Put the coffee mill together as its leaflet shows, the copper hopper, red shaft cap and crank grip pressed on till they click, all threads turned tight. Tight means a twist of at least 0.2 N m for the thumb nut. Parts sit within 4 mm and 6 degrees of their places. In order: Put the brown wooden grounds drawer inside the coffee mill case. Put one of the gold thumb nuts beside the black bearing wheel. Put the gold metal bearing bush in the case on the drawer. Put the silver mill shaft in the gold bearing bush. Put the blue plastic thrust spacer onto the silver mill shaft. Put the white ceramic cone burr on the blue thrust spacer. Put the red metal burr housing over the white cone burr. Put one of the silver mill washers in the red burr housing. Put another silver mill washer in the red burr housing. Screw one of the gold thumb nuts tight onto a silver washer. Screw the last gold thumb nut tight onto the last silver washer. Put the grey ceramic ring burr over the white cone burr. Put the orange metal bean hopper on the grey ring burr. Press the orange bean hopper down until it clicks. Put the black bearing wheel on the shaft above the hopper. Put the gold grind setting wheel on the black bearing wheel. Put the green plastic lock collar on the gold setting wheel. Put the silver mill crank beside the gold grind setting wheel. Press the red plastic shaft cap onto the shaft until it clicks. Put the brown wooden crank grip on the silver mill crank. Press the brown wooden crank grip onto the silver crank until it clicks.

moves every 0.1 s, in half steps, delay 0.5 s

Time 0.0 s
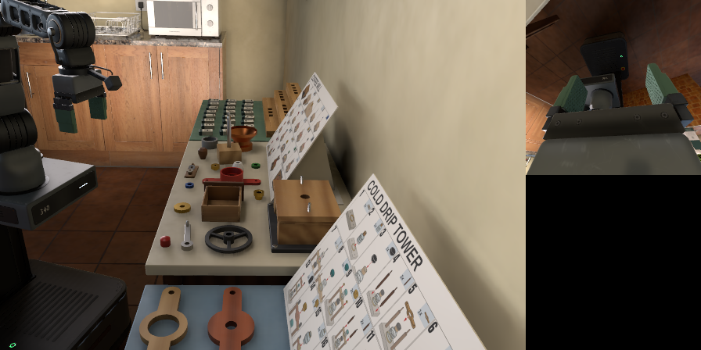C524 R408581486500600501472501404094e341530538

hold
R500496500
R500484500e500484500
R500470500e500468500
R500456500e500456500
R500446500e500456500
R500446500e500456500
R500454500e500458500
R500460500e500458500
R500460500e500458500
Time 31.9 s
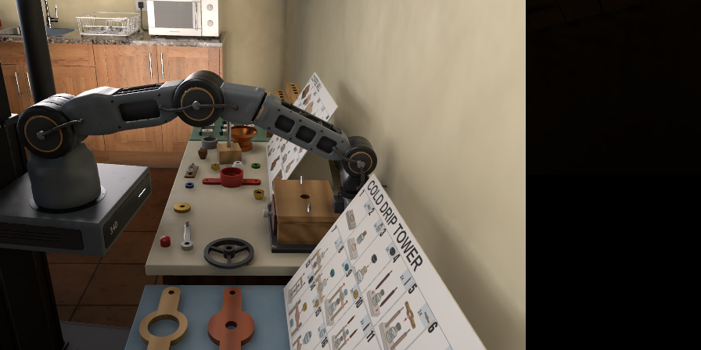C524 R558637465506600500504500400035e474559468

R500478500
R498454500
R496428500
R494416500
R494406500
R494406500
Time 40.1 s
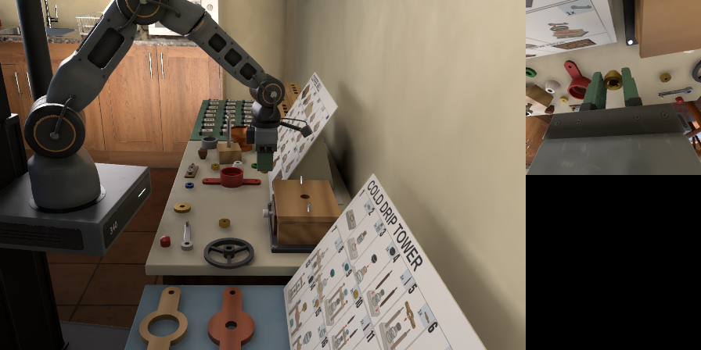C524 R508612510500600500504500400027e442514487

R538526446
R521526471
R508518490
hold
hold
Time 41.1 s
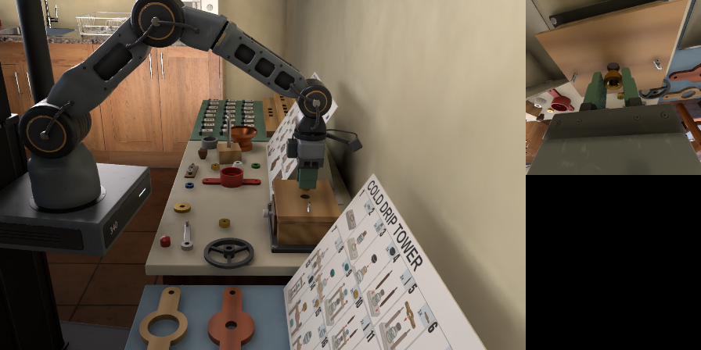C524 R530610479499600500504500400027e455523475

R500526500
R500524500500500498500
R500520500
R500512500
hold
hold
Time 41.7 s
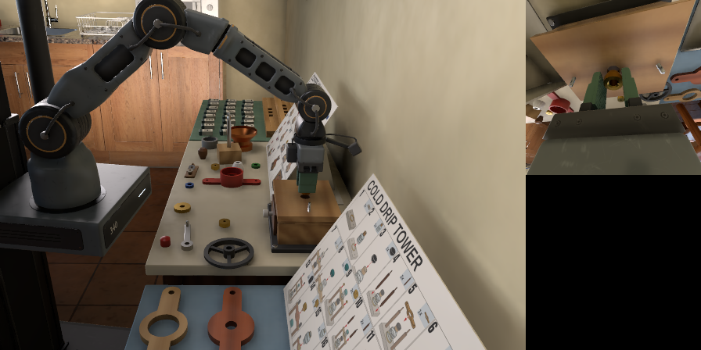C524 R530613479499600500504500400027e456524475

hold
R500500500500500500515
hold
hold
hold
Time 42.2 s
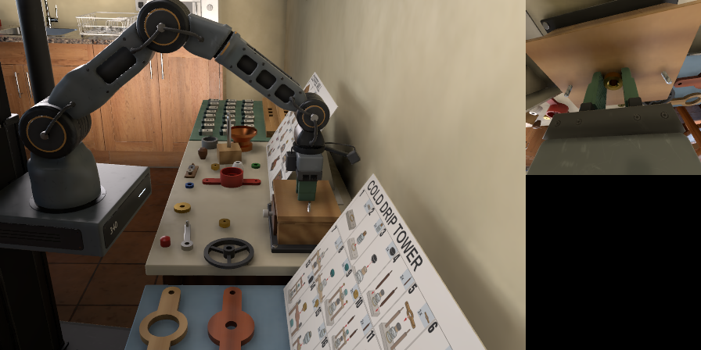C524 R530618479500600500504500400027e457525475

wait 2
R498488500
R498468500
R491446516500500500494
R480434545
R463440578
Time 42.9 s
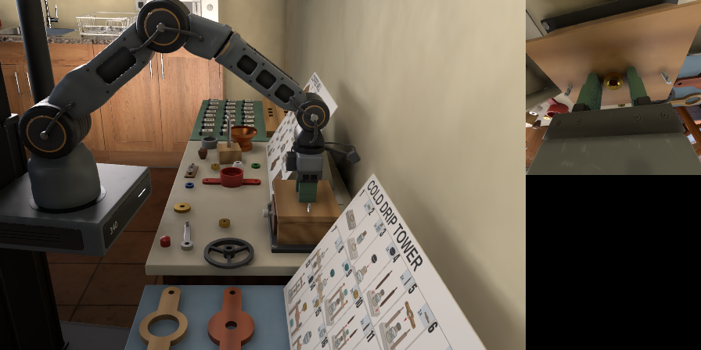C524 R530618479500600500504500400042e457525475

R452454598
R447470610
R445478615
R445482617
R445484615
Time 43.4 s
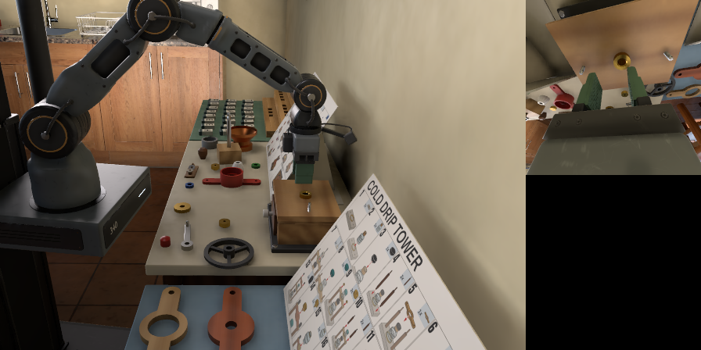C524 R527606485501600500504500400042e452520477

R445486615
R445486615
R445486617
R445484617
R445486615
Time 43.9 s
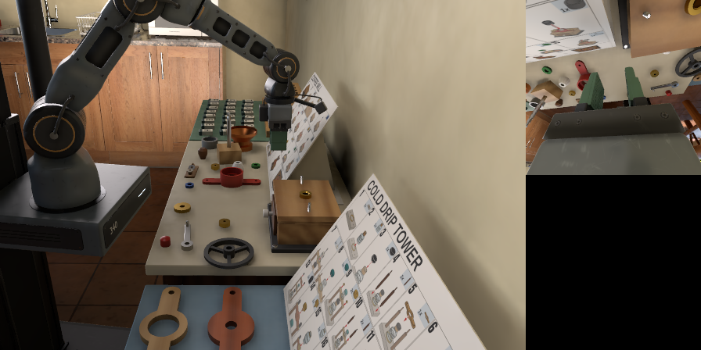C524 R513599514500600499504499400036e442513487

R445484615
R445486617
R445488617
R447494610502502500500
R450502602
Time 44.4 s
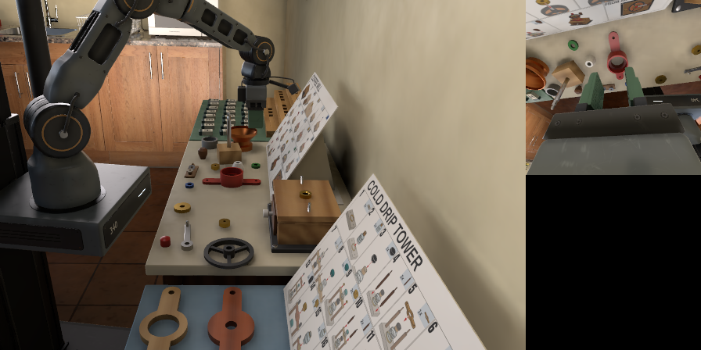C524 R499595544500600499504499400036e435512497

R460512582
R476522553
R489522525
R496512508
hold
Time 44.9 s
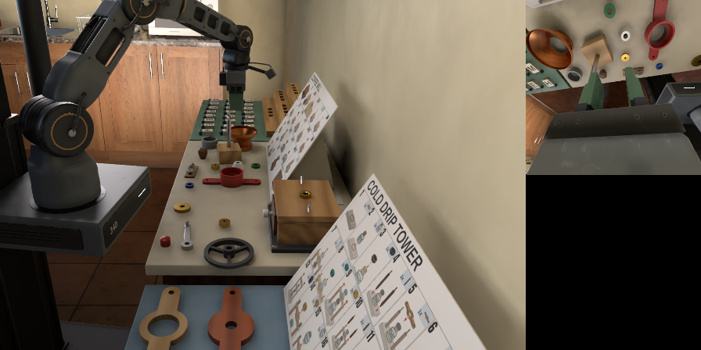C524 R484593573500600499503499400036e432517510

hold
hold
hold
R500522500
R500544500
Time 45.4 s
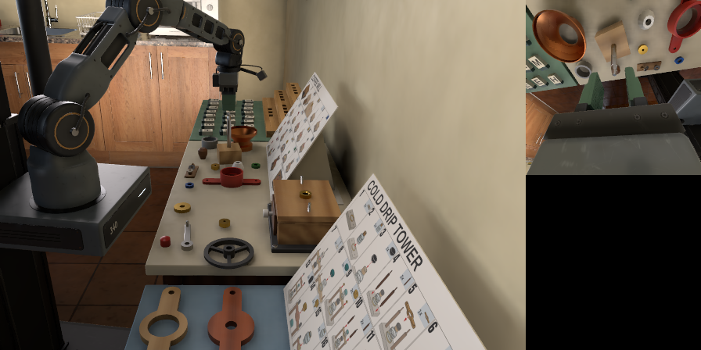C524 R479596583500600500503500400036e431522517

R498564498
R498566498
R498558498
R500540500502498500464
R500520500
R500508500500500500500
hold
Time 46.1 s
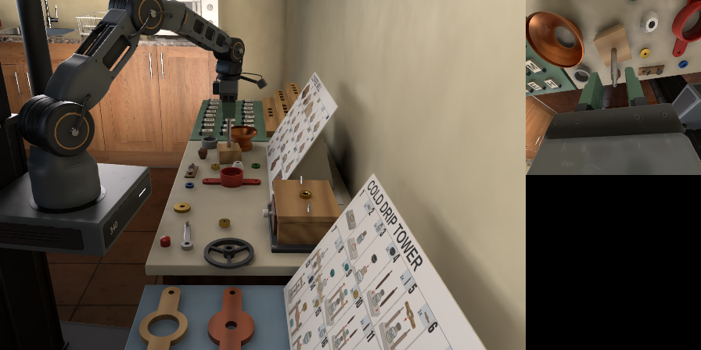C524 R479604583500600500503500400036e432524519

R500500500
hold
hold
hold
hold
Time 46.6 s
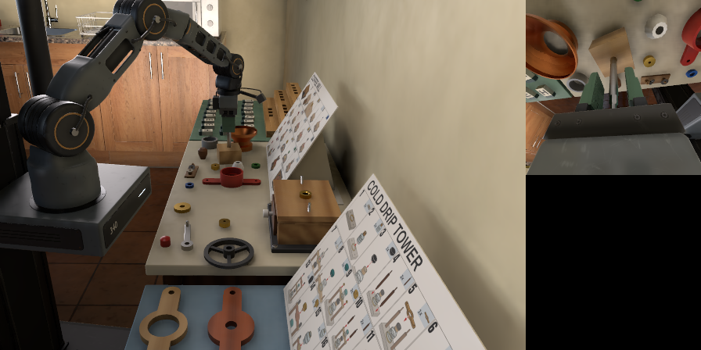C524 R479614583500600500503500400031e434527521

R500478500
R500456500
R500430500
R502418494
R516416465500502500500
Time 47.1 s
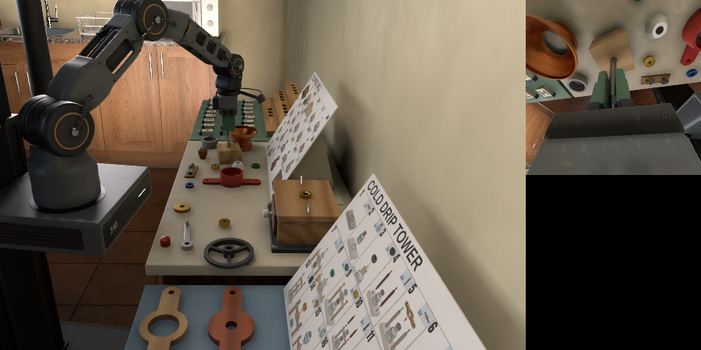C524 R479614583500600500503500400012e434527521

R533430432500504500500
R546454406500504500500
R551474394498506500500
R553486388498506500500
R555490385500506500500
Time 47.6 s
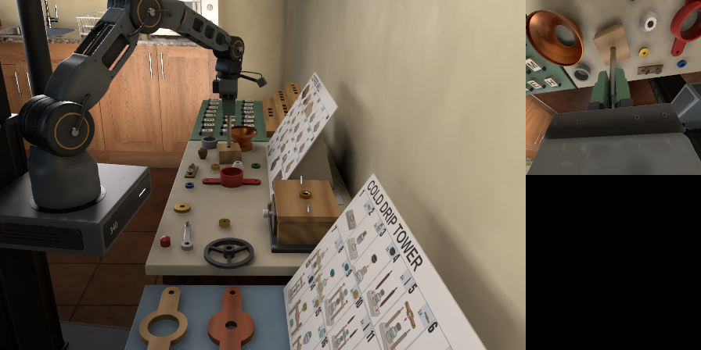C524 R479599582500600500503500400012e432522518

R555494387500506500500
R555494387498506500500
R555494387498506500500
R555494385500506500500
R555494385500506500500
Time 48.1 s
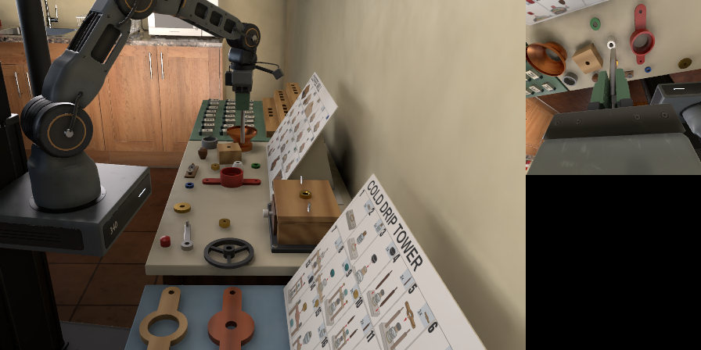C524 R492590556500600500499500400012e432513504

R555494387
R555494387498504500500
R555494387498506500500
R555496387498506500500
R553494390500506500500
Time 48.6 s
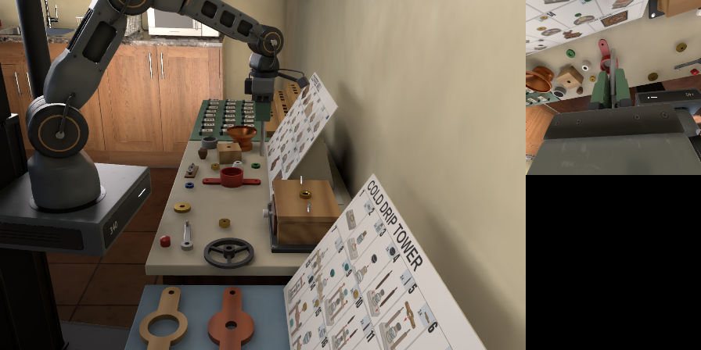C524 R506588527500600501493501400012e435510492

R551494396500506500500
R546494406
R535498430498504498500
R522498455
R509498480
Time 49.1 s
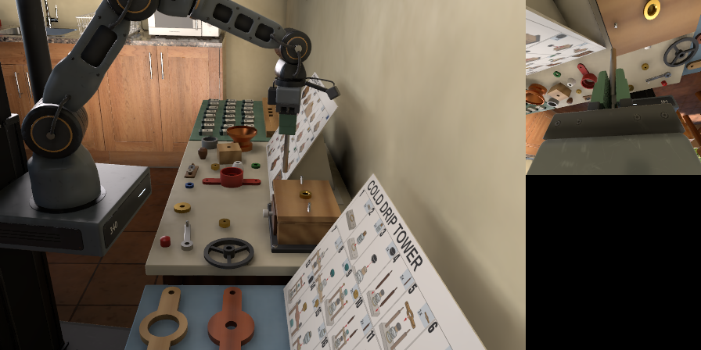C524 R521587498499600500489500401012e441512482

R504498492
hold
hold
R500506502
R498514504500500498500
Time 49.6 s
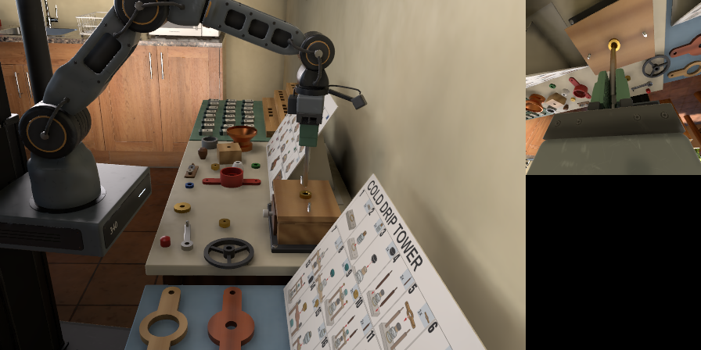C524 R530586480500600500485500401012e448516475

R498518504
R500516500
R500518500
R500520500
R500520500
R500520500
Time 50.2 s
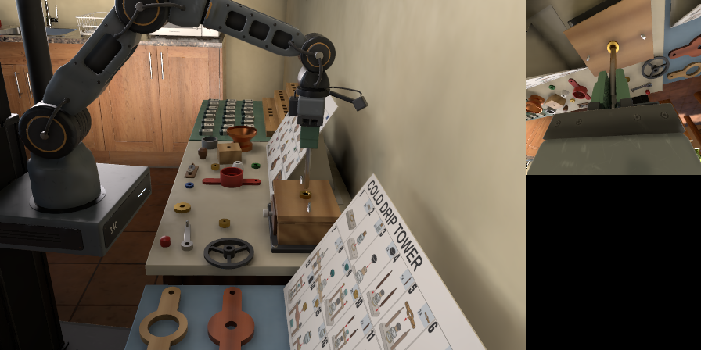C524 R530588480501600500485500401012e448517475

R500514500
hold
hold
hold
R500500500500500500519
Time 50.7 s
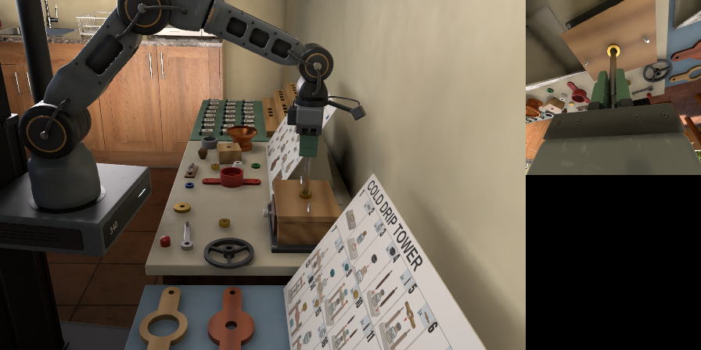C524 R530593480501600500485500401012e449517475

hold
hold
hold
hold
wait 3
R500488500
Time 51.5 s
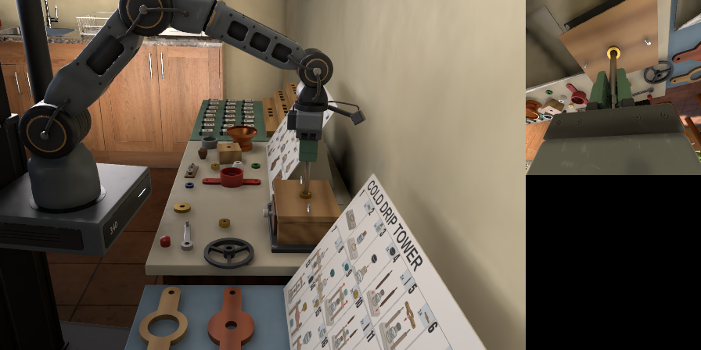C524 R530595480501600499485500401019e450518475

R500466500
R500440500
R500420498
R484422509500496504509
R459442528503488512500
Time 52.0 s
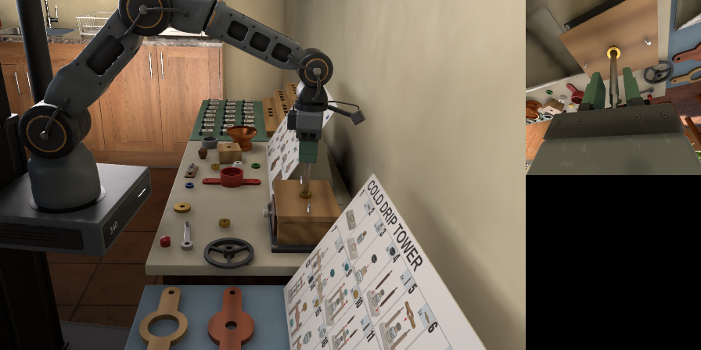C524 R530594480501600500485500401031e450518475

R432482547503478520500
R415526560501472526500
R405558564499470530500
R403570566499468530500
R405572564497468528500
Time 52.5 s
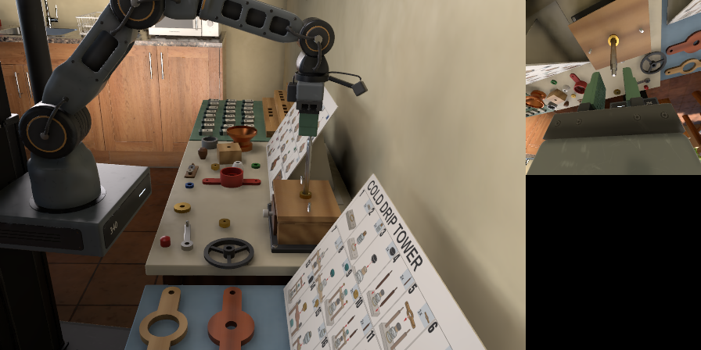C524 R528578481499600500487500401031e446515475

R405572562495470528500
R407572562493470528500
R407572562493470528500
R405572562491470528500
R407568560491470526500
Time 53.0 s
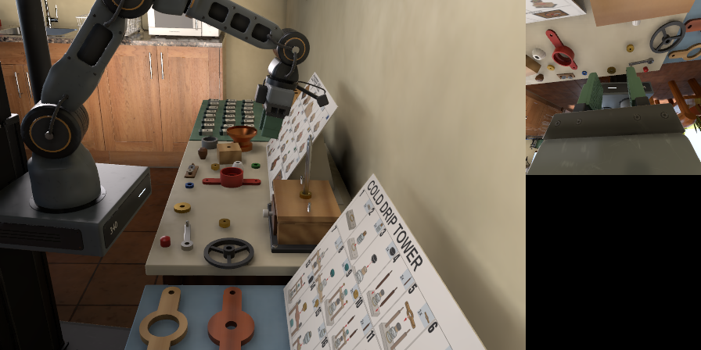C524 R505588496477597497513500401040e439511480

R409568560489470527500
R409570560487470527500
R410568558487470525500
R418562554487472521500
R434550543489478517500
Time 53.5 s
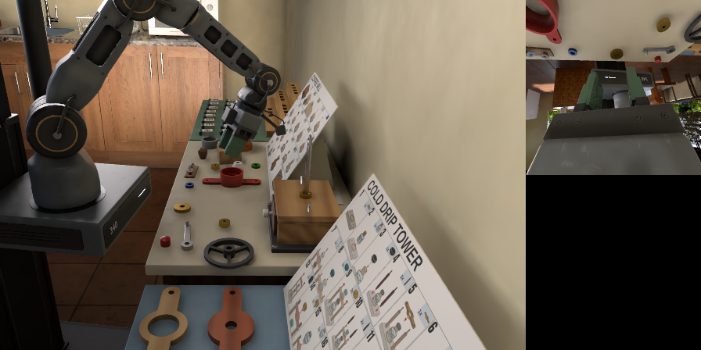C524 R481606512457588481539499408040e439513490

R453536532493484512500
R473520517496492506500
R488508507
R498502502500500500500
hold
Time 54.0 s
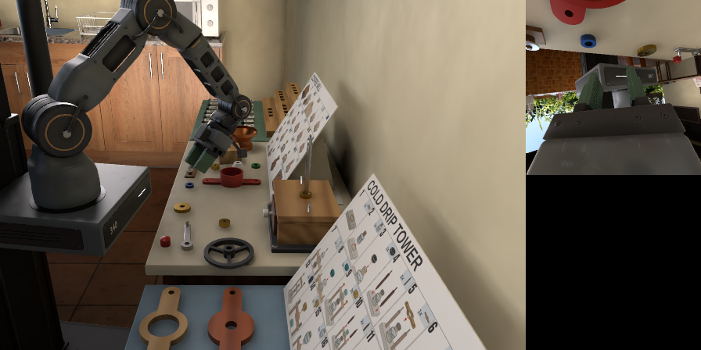C524 R458623526448574458562499422040e441522508

hold
R500518498
R498538498
R500544498
R500534500500500500461
R500520500
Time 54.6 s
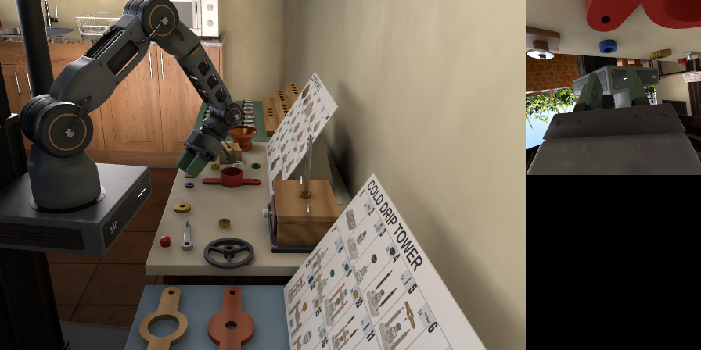C524 R453627530447571453567500425040e441526515

hold
R500502500
R500500498
hold
hold
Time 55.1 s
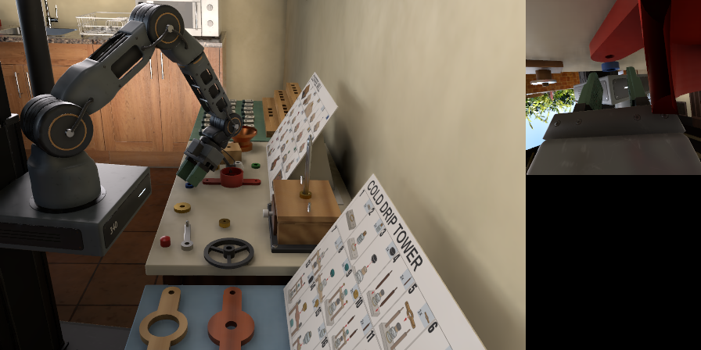C524 R453634529447571453567500425040e443531517

hold
hold
R500478500
R504452498500498500500
R517422487500492500500
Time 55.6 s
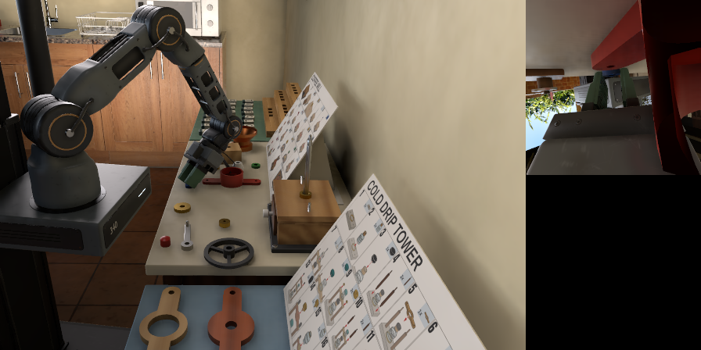C524 R453635529447571453567500425023e444532517

R535406474500484500500
R554402460500474500500
R572408447498466500500
R587422438498460502500
R597432432498456500500
R601438427498454500500
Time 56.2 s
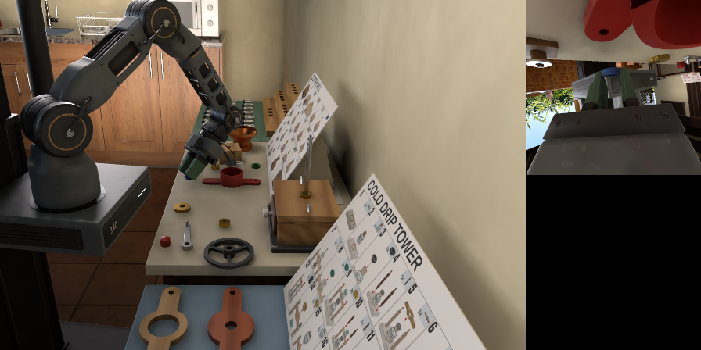C524 R454626528449571452568500427023e441526514

R603442427498454500500
R605446429498452500500
R605444429498452498500
R605444429498452498500
R605444429498452498500
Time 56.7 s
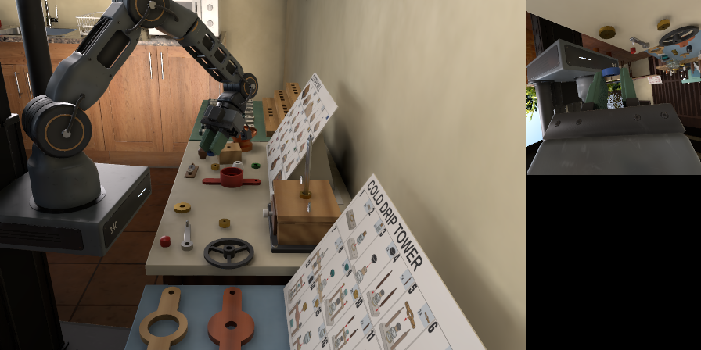C524 R473605515465571439587501450023e438517504

R605444429498452500500
R603444431500452500500
R597448436500454498500
R588452442500458498500
R568464457498468498500
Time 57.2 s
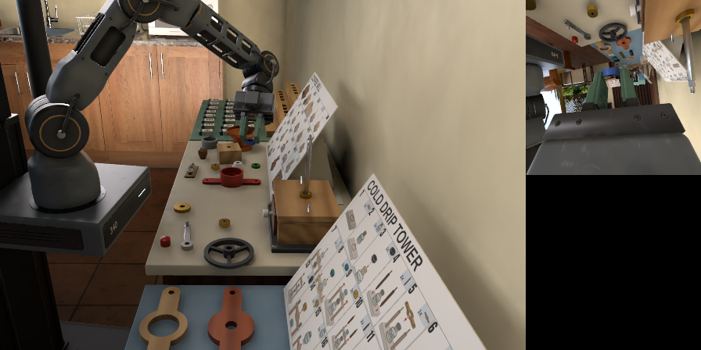C524 R500590497492571430599500489023e439514495

R547476472498478500500
R523490487
R508496496
hold
hold
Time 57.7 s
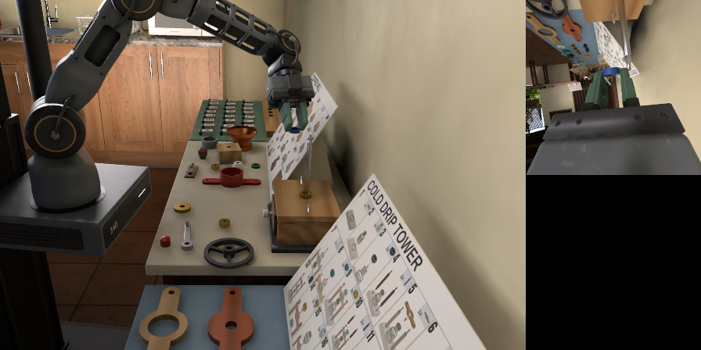C524 R525576480520571433596500528023e440512487

R502514500500500502500
R504528500500502504500
R504534498
R500532498
R498532500
R500532500
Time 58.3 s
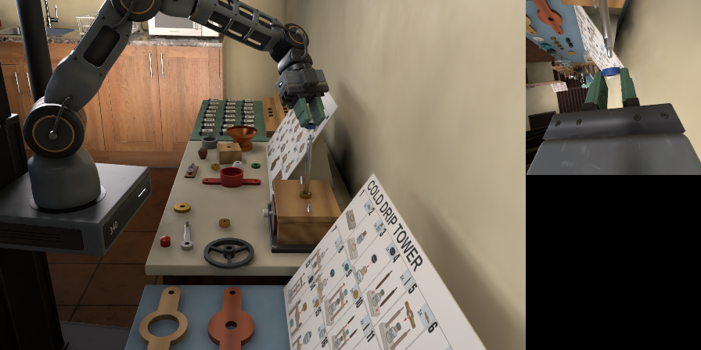C524 R531573477526571434593500537023e441513485

R500536500
R498540498
R498548500500500498500
R500554500
R500564500
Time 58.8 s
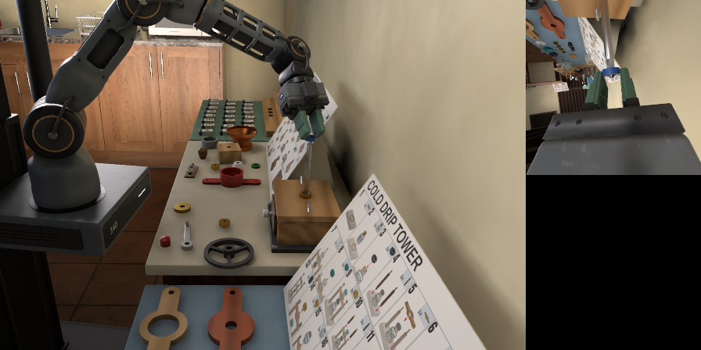C524 R532581477524571434593502537023e444515486

R498570500
R498572500
R500568500
R500554500
R500538500
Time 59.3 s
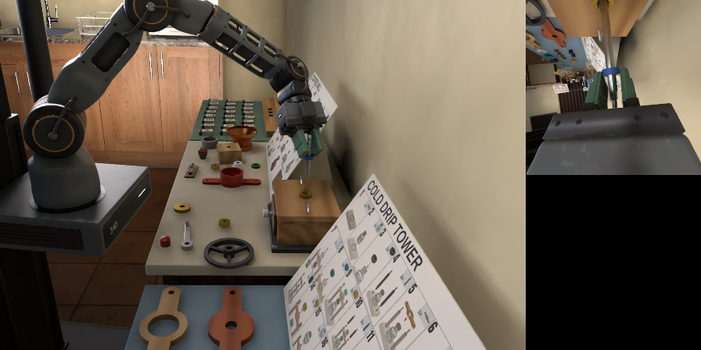C524 R532592477525571434593501536023e447518487

R500518500
hold
hold
hold
R500500500500500500515
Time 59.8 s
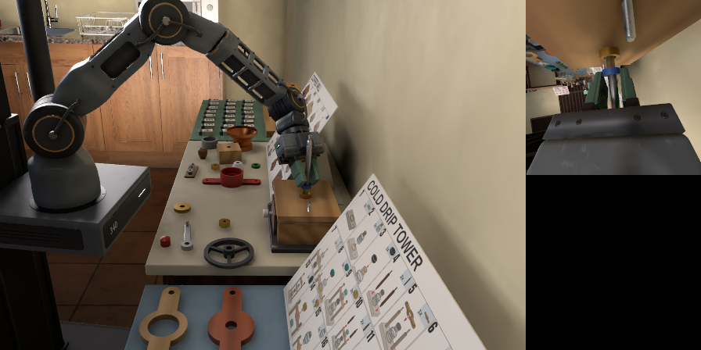C524 R531609476525571434593501536023e454524489

hold
hold
hold
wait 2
R496492506
R491478520
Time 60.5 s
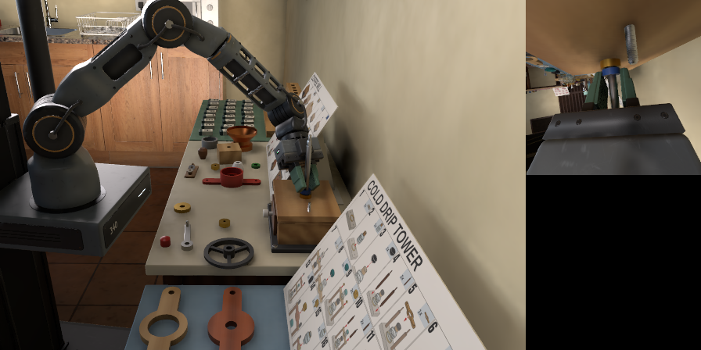C524 R531612476525571434593501536023e454525489

R486458535
R484442547
R478440555500492500520
R473446567500476500500
R464470580500460500500
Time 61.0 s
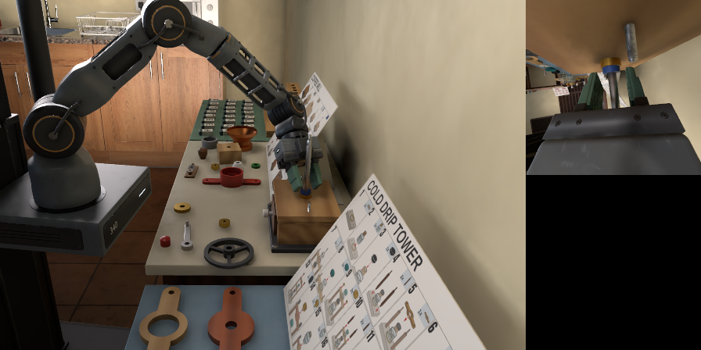C524 R531611477525571434593501536038e454525489

R456504596500450500500
R451534606500444500500
R451546608502442500500
R451548606502442500500
R449550606500444500500
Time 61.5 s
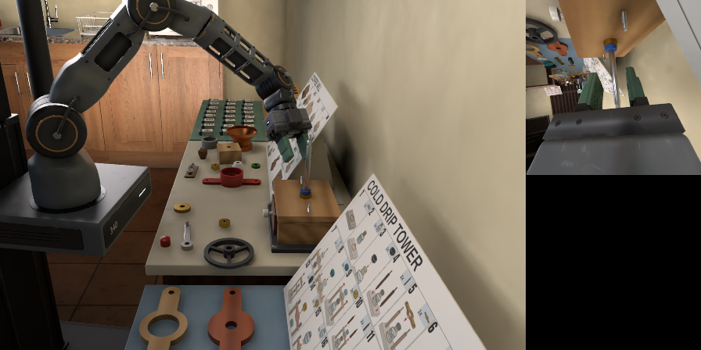C524 R525597492533571437588501547038e445518493

R449550608500444500500
R449550610502442502500
R449550608502442502500
R445550609500442500500
R447548606502446500500
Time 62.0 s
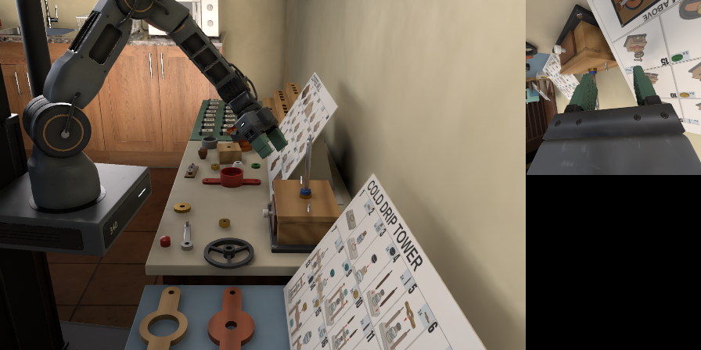C524 R512606518559570461555501584058e435513499

R450544598502450500500
R462536580502458500500
R473524557500470500500
R485514533500482502500
R495506514
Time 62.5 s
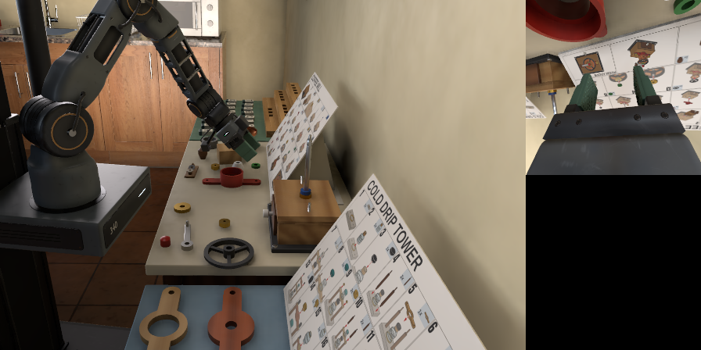C524 R498619547571571494507501600058e430515509

R500502502502498500500
R500500500
hold
hold
R502520498
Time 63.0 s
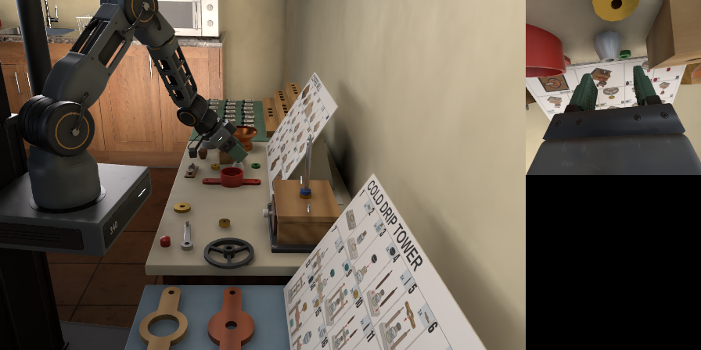C524 R490626562569571514479501598058e429520516

R502540498
R502546498
R500536498500500500460
R498522498500500500460
R500508500500500500460
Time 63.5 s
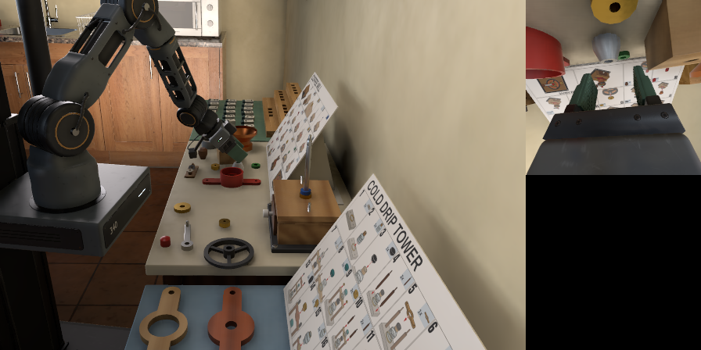C524 R490626562569571515479500598058e429520516

R500500500500500500460
R502500500500500500460
R500500500500500500462
hold
hold
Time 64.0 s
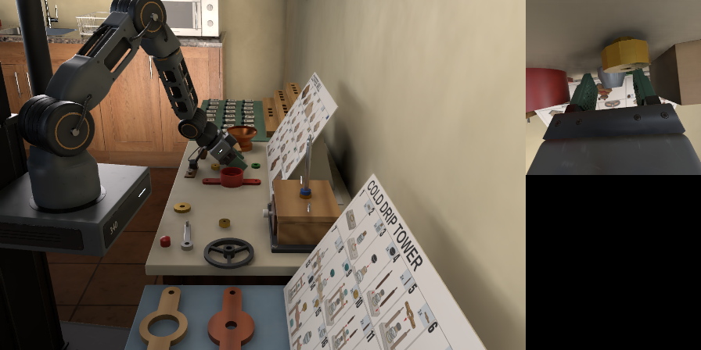C524 R490635562569571515479500598052e432525521

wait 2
R502480498
R504458490500502500500
R513434469500508500500
R524424447500514500500
R535418426500518500500
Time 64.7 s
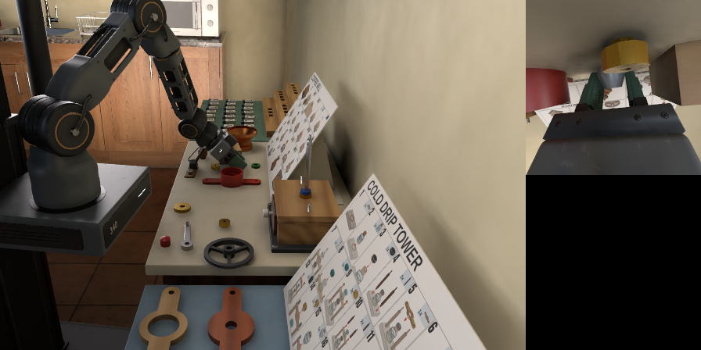C524 R490635562569571515479500598036e432525521

R540424412500522500500
R544430402500524500500
R544434400500526500500
R544434398498526500500
R546434398498526500500
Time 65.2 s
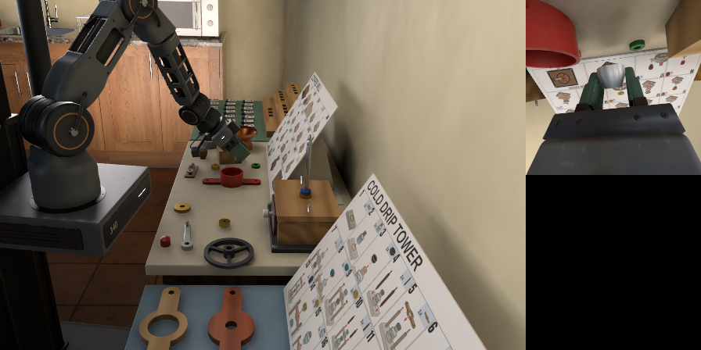C524 R494621554570571510485500599036e429517513

R545436396498526500500
R545436396500526498500
R544436398500526498500
R544436398498526500500
R544436398498528500500
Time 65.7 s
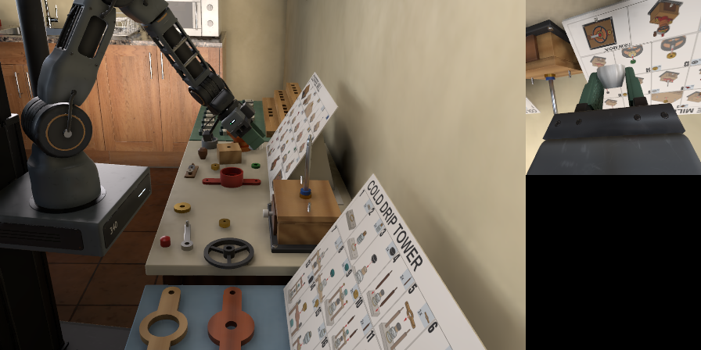C524 R505603529570571496506500600036e425507496

R544436400500526500500
R540440406500524500500
R534448416498522500500
R527460437498516500500
R518472459498510498500
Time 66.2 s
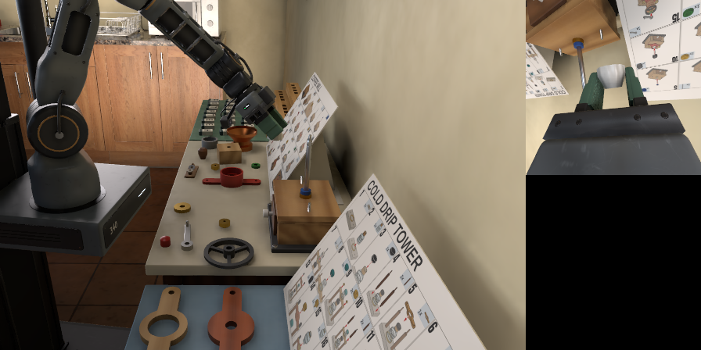C524 R517587503567571480529500596036e421503484

R509486480500506498500
hold
hold
hold
R518506491498500502500
